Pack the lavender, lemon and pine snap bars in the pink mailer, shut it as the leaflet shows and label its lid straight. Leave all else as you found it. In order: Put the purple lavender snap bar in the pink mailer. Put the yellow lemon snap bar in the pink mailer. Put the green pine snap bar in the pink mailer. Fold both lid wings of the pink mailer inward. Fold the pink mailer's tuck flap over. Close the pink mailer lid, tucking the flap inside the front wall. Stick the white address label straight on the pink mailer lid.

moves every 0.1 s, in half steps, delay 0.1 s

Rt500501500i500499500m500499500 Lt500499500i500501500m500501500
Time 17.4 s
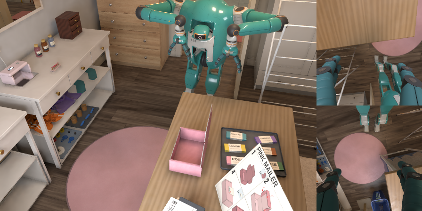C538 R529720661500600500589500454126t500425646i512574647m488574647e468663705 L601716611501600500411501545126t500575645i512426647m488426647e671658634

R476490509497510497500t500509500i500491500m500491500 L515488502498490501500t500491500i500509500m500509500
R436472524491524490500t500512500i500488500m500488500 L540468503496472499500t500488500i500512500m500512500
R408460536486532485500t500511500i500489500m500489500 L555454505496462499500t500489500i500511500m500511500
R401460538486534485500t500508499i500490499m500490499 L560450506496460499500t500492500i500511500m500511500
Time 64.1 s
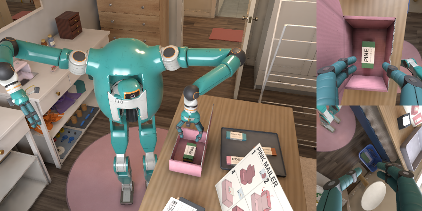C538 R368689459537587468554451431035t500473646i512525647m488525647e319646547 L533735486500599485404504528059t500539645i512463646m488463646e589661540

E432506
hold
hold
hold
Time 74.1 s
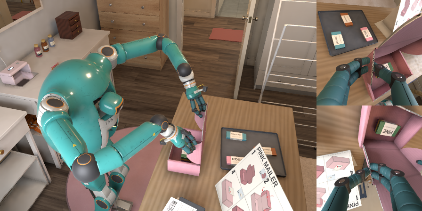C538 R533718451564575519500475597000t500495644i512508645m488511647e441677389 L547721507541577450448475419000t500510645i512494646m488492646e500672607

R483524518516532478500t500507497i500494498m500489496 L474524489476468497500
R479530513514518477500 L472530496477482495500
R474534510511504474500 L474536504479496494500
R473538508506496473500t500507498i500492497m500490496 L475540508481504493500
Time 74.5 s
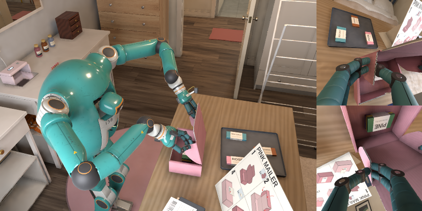C538 R528722455578561513513463592000t500495644i512510646m488511647e436689387 L540725506553566447463462416000t500511645i512495645m488492646e497680611

R475542506504494472500e452560488 L478546509483508493500
R477542505502492472500e450562493 L480546509484510490500t500489495i500504499
R477542507500490475500i500490495e447566498 L482548510484510490500
R487530504501494483500e465546501 L490536507
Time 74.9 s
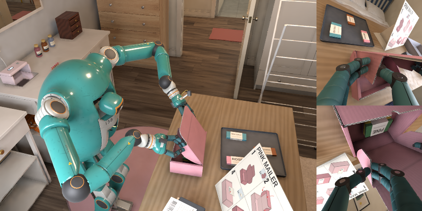C538 R521730456588544519500460592000t500494645i512510647m488511647e425702385 L534732508553555436455454423004t500513646i512494646m488490647e491690618

L499516503496504499500
hold
hold
Lt500490497i500504499m500508497
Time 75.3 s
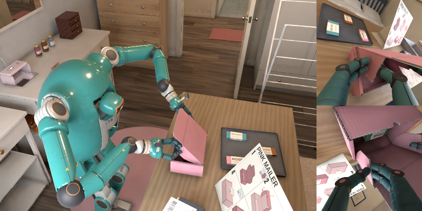C538 R520732457590538521496459591000t500494645i512510647m488511647e423704385 L533734508553552433453453425005t500513646i512493646m488489647e490691619

Lt500496499i500502500m500503499
Lt500501500i500499500m500499500
Lt500502500i500498500m500498500
Lt500503499i500496500m500497500
Lt500503499i500495500m500496500
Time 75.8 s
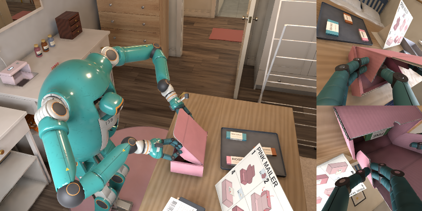C538 R520732457590538520497460591000t500494645i512510647m488511647e423704385 L533735508553552433453453426009t500515646i512492647m488487647e490691619

Lt500505499i500491500m500495499
L503502501t500502500i500493500m500495499
Lm500497499
Lt500499500m500499500
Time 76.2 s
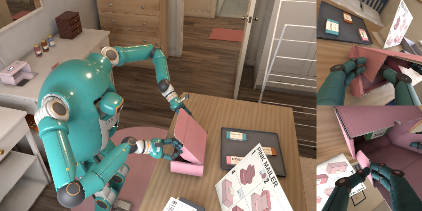C538 R520732457590538520497460591000t500494645i512509647m488511647e423704385 L533735508552552433452452426019t500519645i512484647m488482646e489691619

Rt500506497 Lm500501500
hold
L499500503e495506504
L486486521e479502521
R503504501500500500500 L475472541501500502500e469478541
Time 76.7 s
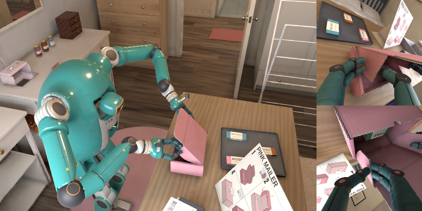C538 R520732457590538520497460591000t500494645i512509646m488511647e423704385 L533735509552552433452452426019t500519645i512483647m488483646e489692620

R500510500497496497500 L495470556503502510500
R497518497495492491500 L525474559506506519500
R497524490495492491500 L546480553509506520500t500494498
R498528486496494493500t500503499m500484493 L554486544507504521500t500490497
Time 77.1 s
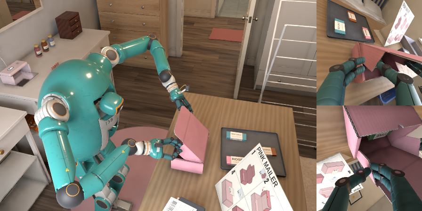C538 R520734457591534524490463592000t500495644i512509646m488514648e421706385 L535729522544560434456451425021t500520646i512483647m488483646e484676628

R498522494495494491500t500504499m500485494 L553492529507506521500t500497499
R498526494493494490500 L565498513507506523500e527486473
R496530495492494488500t500505498 L575506493508506527500t500501501e544522454
R496532495492496488500 L580514475507508529500e559538433
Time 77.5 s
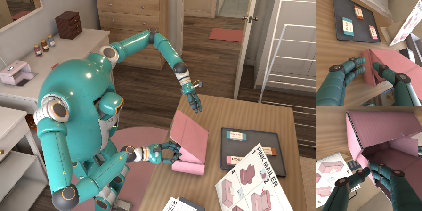C538 R519738457592528527482468593000t500494645i512509646m488513647e416711385 L549729525531570436462448424018t500517645i512483647m488483646e490672622

R496532495492498488500 L585518465507508529500
R497524497493498492500 L562512470506506519500
L525506486
hold
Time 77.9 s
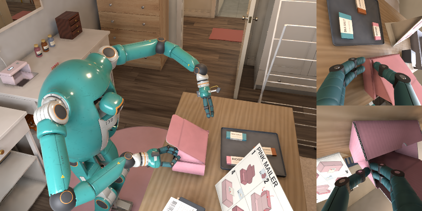C538 R518742457593523528478474594000t500494645i512509646m488512647e413716387 L561731519517576438466445424019t500518646i512483647m488483646e499677609

hold
hold
hold
hold
hold
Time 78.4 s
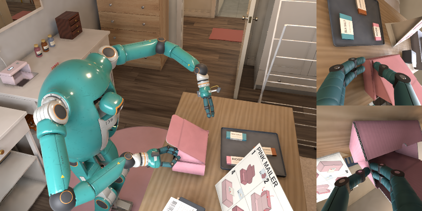C538 R518742457593523528479474594000t500494645i512509646m488512647e413716387 L561731520518576438466446423019t500518646i512483647m488483646e499677609

L499502498
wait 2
L500500500
Rt500504499i500494497m500492497 L505502496501500502500t500494500i500505500m500504500
Rt500501499i500499499m500498499 L521512487502502508500
